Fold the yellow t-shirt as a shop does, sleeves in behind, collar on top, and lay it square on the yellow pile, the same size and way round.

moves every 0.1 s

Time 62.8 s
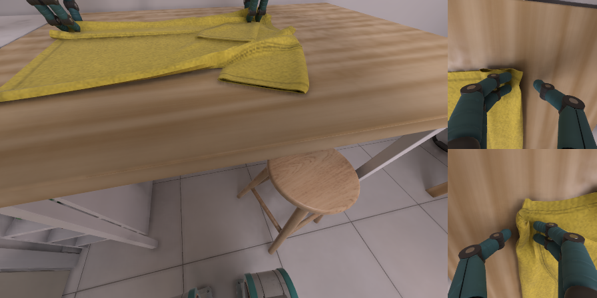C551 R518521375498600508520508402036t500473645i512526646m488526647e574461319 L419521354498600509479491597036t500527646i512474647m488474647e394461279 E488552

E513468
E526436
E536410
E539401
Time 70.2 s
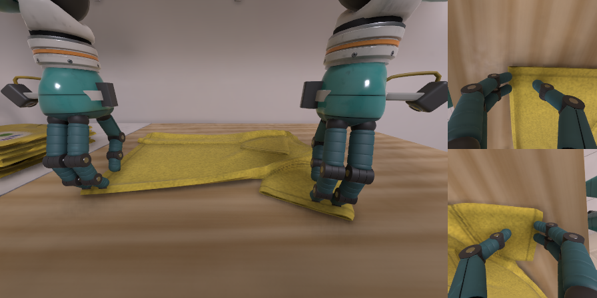C522 R536534295499600498469497405036t500473645i512526647m488526647e611469287 L453534302500600497491503600033t500525645i512475646m488475647e383468278 E500522

R500509500 L500509501
R500507500 L499507500
R500505500 L500505500
R500504500 Lt500502501
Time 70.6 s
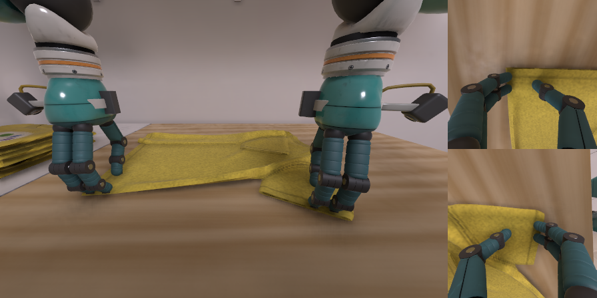C522 R536536295499600498469498405036t500473645i512526647m488526647e611471288 L453536303500600498491502600033t500525644i512475646m488475647e383469279 E500522

hold
hold
R500504502499500500500t500502500i500497500m500498500 L499504500498500500500t500500501i500502500m500502500
R501504503498500501500t500508498i500493498m500493498 L499504501t500493498i500506498m500507498
Rt500516495i500486496m500486496 L499504502498500500500t500485495i500513496m500514496
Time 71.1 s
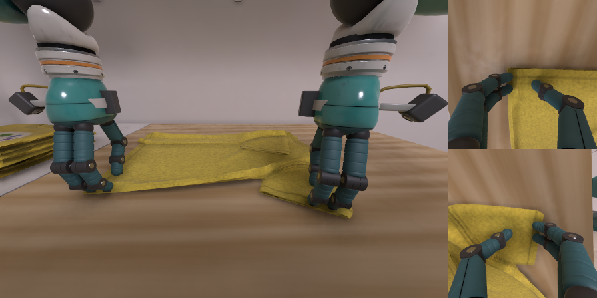C522 R536536295498600496469496405029t500477644i512523646m488523646e612471287 L453536303500600497491503600027t500522644i512478646m488478646e383469279 E500522

R501504502499500500500t500524491i500481494m500480494 Lt500477491i500519494m500519493
Rt500521492i500483495m500483495 L500503501t500480492i500516495m500517494
R501501502t500514495i500488497m500488497 L500501502t500487495i500512496m500512496
Rt500505499i500493499m500493499 L500500502t500496500i500506499m500506499
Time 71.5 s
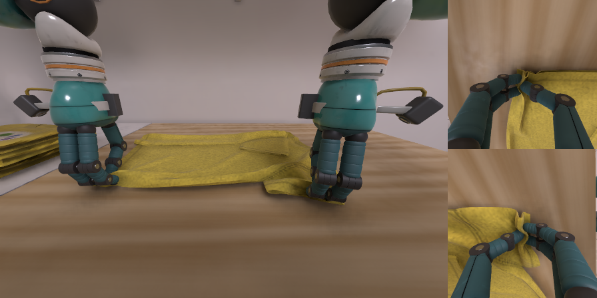C522 R537537296498600496469495405000t500494639i512509642m488509642e612471287 L453537304500600496491504600000t500505638i512492642m488492642e383470279 E500522

R501500503t500502501i500497500m500496500 L500500502t500499502i500503501m500503501
R501501503t500500501i500498500m500497500 L500501502t500500502i500502501m500502501
R501501503t500499502i500500501m500499501 L500501502t500502502i500501501m500501501
Rt500497502i500501501m500501501 Lt500503502i500500501m500500501
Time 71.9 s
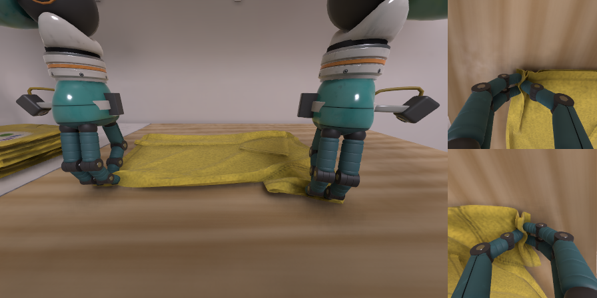C522 R537537297498600496469495405000t500492641i512509644m488509644e612471287 L453537304500600496491504600000t500507641i512491644m488491644e384470279 E500522

Rt500496503i500502502m500502502 Lt500504503i500499501m500499501
R500502501t500496503 L500502501t500505503i500498502m500498502
Rt500495503i500502502m500502502 Lt500505503
Li500498502m500498502
Li500498501
Lt500504502
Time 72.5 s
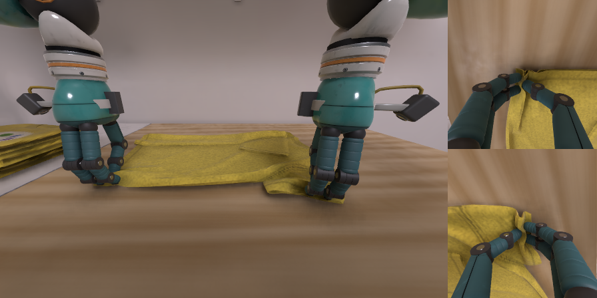C522 R537537297498600496469496405003t500490643i512510645m488510645e612471287 L453536305500600496491504600001t500509643i512490645m488491645e384470279 E500522

Ri500502501 Li500498501
Rm500502501 Lt500504502
Lt500505502m500498501
Rt500497502i500501501m500501501 Lt500503502i500499501m500499501
R500503501t500501500i500499500m500499500 L500504501t500500501i500501500m500502500
R500504502t500505498i500495498m500495498 L499504502t500496499i500504499m500504499
Rt500513494i500489495m500489495 Lt500489495i500511496m500511496
Rt500518490i500484493m500484493 L500504501t500482490i500516492m500516492
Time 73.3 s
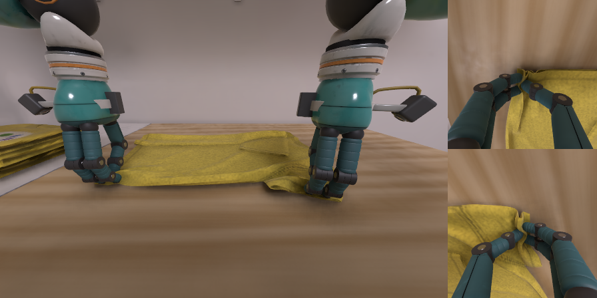C522 R537537297498600496469496405000t500493642i512508644m488508644e612471287 L453536305500600496491504600000t500506642i512493645m488493645e384470279 E500522

Li500515493
Lt500483491m500515493
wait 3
R501500501 L500502500
R501497501500498500500 L500501500
R500493502500497500500t500517491 L500499501
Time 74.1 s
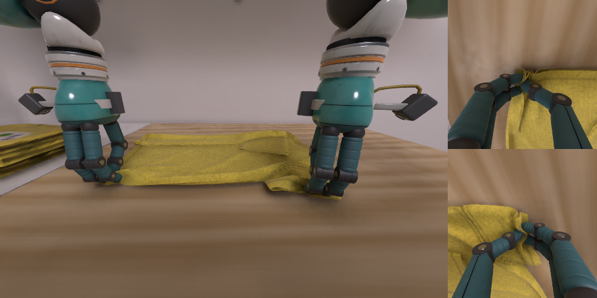C522 R537536297498600496471495405000t500493642i512506644m488507644e612471287 L453536305500600496491504600000t500505642i512493644m488494645e384470279 E500522

R499489502500497500500 L499497501i500515493
R499486503501496500500 L499494501
R500483505501495499500i500486493m500485493 L500493501
R500481507500495499500 L500492503
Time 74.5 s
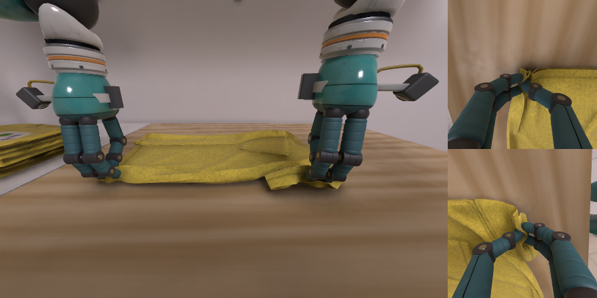C522 R537530299499600497476496403000t500494642i512507644m488507645e612468287 L453534305500600496491504600000t500506642i512494645m488494645e384469279 E500522

R499481510500494500500 L500492504
R499481513500494500500 L500492505
R499482514500494500500 L500492505501500500500
R498483516500494500500 L499492506
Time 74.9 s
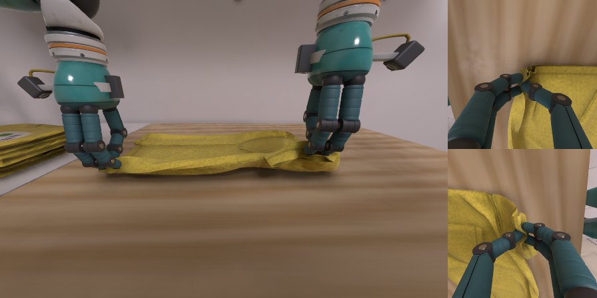C522 R536522304500600496485496401000t500494642i512507644m488507645e610464288 L453530307500600496491504600000t500506642i512494645m488494645e384467279 E500522

R498484518501494500500e496490503 L499493506
R498486520501494500500 L499494507
R499488521500494500500 L500494508
R498490522500494500500 L500495508
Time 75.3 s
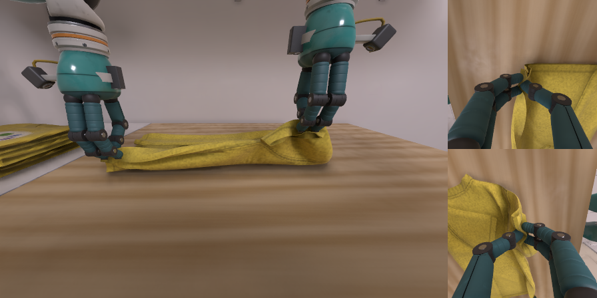C522 R536515312500600497494497400000t500494642i512507644m488507645e607461290 L453527310500600497491503600000t500506642i512494645m488494645e385466280 E500522

R498492523501493500500 L499496509501500500500
R498494524501493500500 L499497509
R498496524501494500500 L499497509
R498498524501494500500 L500498509e503496503
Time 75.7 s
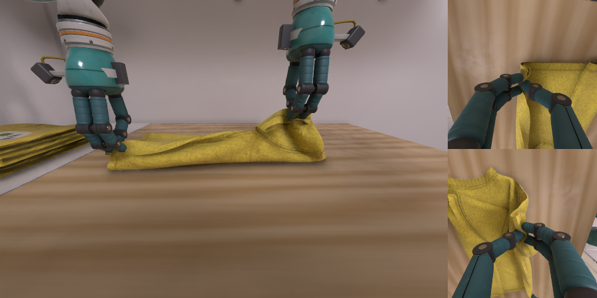C522 R535512323500600498504498400000t500494642i512507644m488507645e603461293 L452526314500600498491502600000t500506642i512494645m488494645e385466281 E500522

R498500524501494500500 L500499509
R498503524500494500500 L499501508
R498505524500494500500 L499501508501500500500
R498507523501494500500e490500505 L499502508
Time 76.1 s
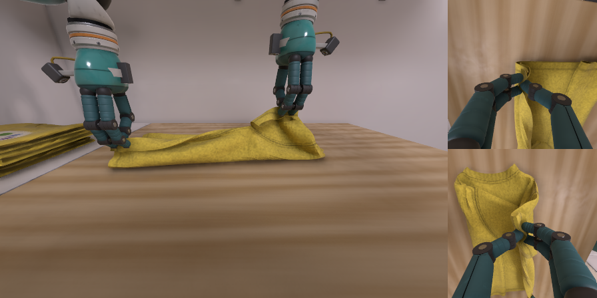C522 R534513333501600498513498401000t500494642i512507644m488507645e598462296 L452525318500600498491502600000t500506642i512494645m488494645e386465282 E500522

R499508521501494501500 L499503508
R498509518501495501500 L499504507
R499511515501495500500 L500504506
R499509513501496500500 L500503504501500500500
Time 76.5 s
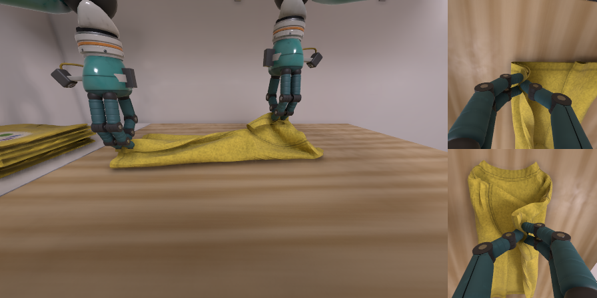C522 R533517341500600499522499402000t500494642i512507644m488507645e594464298 L452527321500600498491502600000t500506642i512494645m488494645e387466283 E500522

R499508510501497500500 L499503503
R499507507501497500500 L499503502
R499505505500498500500 L500502502
R500503502500499500500
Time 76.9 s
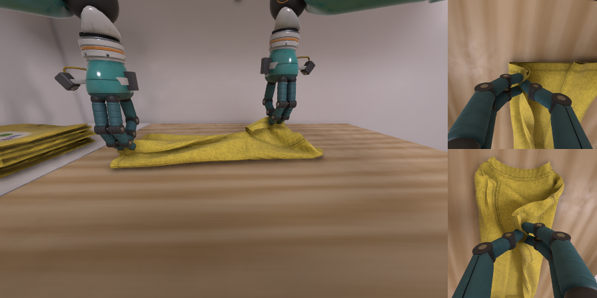C522 R533520345500600499526499403000t500494642i512507644m488507645e592465299 L452528322500600499491501600000t500506642i512494645m488494645e388467283 E500522

hold
hold
hold
hold
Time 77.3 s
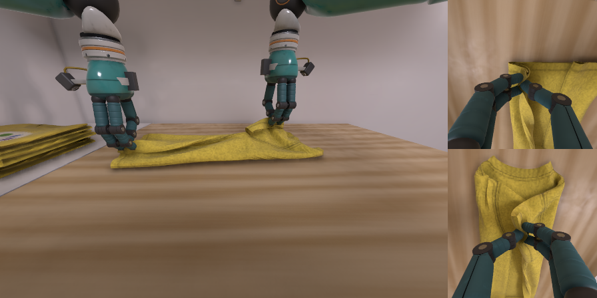C522 R533521345500600499526499403000t500494642i512507644m488507645e592466299 L452528322500600499491501600000t500506642i512494645m488494645e388467283 E500522

hold
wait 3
R500502501499499500500 L500501501
R500505501499498500500 L499502502
R500509501499497500500 L499503504499500500500
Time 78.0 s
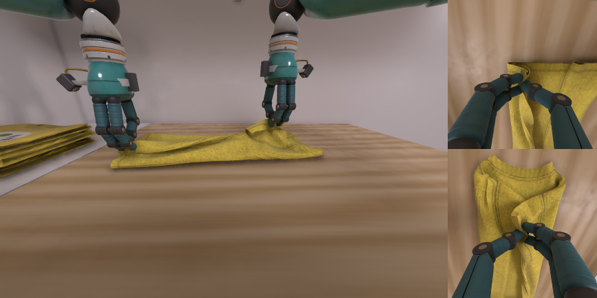C522 R533522345500600498528498404000t500494642i512507644m488507645e592466299 L451529323500600499491501600000t500506642i512494645m488494645e388467283 E500522

R500510501499496500500 L499503505498500500500
R500511501499496500500 L500504504
R500512500499496500500 L500505504499500500500
R500512500499497499500 L500505504499500500500
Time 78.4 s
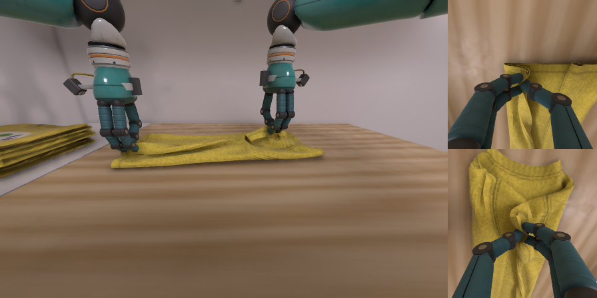C522 R533527345501600497534497406000t500494642i512507644m488507645e591469299 L451531325500600497491503600000t500506642i512494645m488494645e389468284 E500522

R500512501499497499500 L500505504498500500500
R500512501498497499500 L500505504498500500500
R500511500498498500500 L500506504498500500500
R500509500499499500500 L500505503
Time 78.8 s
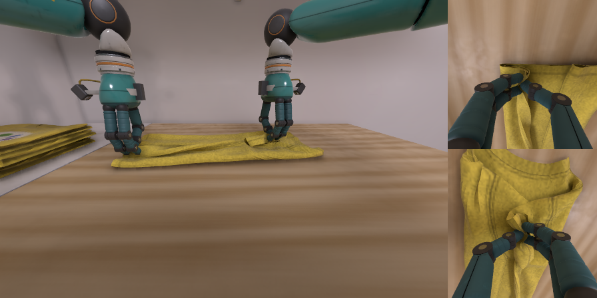C522 R533532346502600494537494407000t500494642i512507644m488507645e589471300 L451533326500600494491506599000t500506642i512494645m488494645e390470285 E500522

R500506500499499499500t500515492i500487494m500487494 L500504502499500500500
R499503501t500510495i500491496m500491496 L500502502t500488494i500510495m500511495
R499501502t500508496i500493497m500492497 L499500503t500501500i500500499m500500499
R499500502501500501500t500504498i500496498m500496498 L499499503501500500500t500509503i500493502m500493502
